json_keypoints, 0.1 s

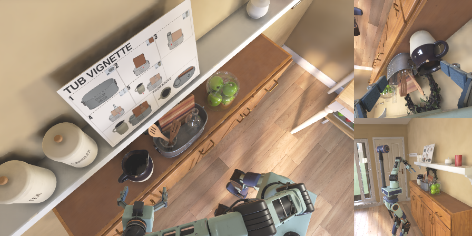R 556 242 239, 30 -59 -75, 89 45 0, 138. Base. Camera 422 230 1154, 17 -32 -93, -88 -48 0
{"arm": {"points": [520.4, 312.4, 329.3, 485.6, 206.2, 239.2, 626.2, 277.6, 238.6]}, "base": [0.0, 0.0, 0.000]}

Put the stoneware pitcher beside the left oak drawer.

{"done": true}
